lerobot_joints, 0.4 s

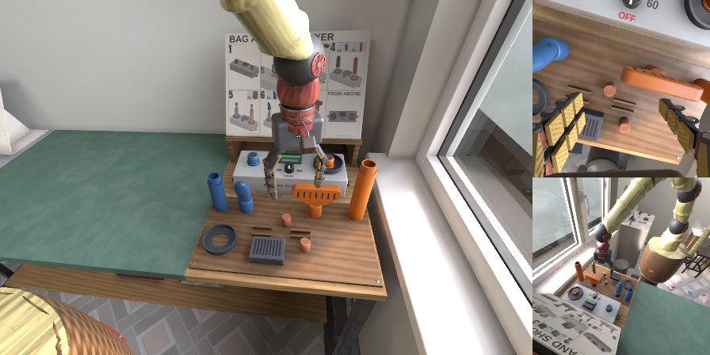R joints 22 23 31 84 0 41 -57, 595 -222 112, 1 0 -100, 57 -82 1, 96. Torso joints 271. Base. Camera 182 -359 517, 67 34 -66, 42 -91 -5
{"j1.pos": 21.5, "j2.pos": 23.3, "j3.pos": 30.9, "j4.pos": 84.2, "j5.pos": 0.0, "j6.pos": 40.9, "j7.pos": -56.5, "grip.pos": 73, "t1.pos": 271.2, "forward.pos": 0.0, "left.pos": 0.0, "turn_left.pos": 0.0}

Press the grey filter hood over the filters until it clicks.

{"j1.pos": 23.2, "j2.pos": 17.3, "j3.pos": 37.5, "j4.pos": 94.8, "j5.pos": -0.1, "j6.pos": 30.2, "j7.pos": -46.3, "grip.pos": 73, "t1.pos": 271.2, "forward.pos": 0.1, "left.pos": 0.0, "turn_left.pos": 0.0}
